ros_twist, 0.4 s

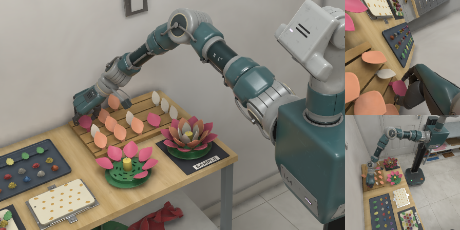R 406 -743 54, 9 -44 -89, 99 15 2, 26, tips 15 19 124, 15 75 125, 6 44 64, -10 42 58, -22 41 53. Base. Camera 659 681 1035, -30 -76 -57, -91 40 -5

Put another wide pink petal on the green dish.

twist: {linear: {x: -0.001, y: -0.002, z: 0.049}, angular: {x: 0.00, y: 0.00, z: 0.00}}
gripper: {position: 0.011}
thumb: {thumb_x: 0.000, thumb_y: 0.000, thumb_z: 0.000}
index: {index_x: 0.000, index_y: 0.000, index_z: 0.000}
middle: {middle_x: 0.000, middle_y: 0.000, middle_z: 0.000}
ring: {ring_x: 0.000, ring_y: 0.000, ring_z: 0.000}
little: {little_x: 0.000, little_y: 0.000, little_z: 0.000}
cmd_vel: {linear: {x: 0.000, y: 0.000}, angular: {z: 0.000}}
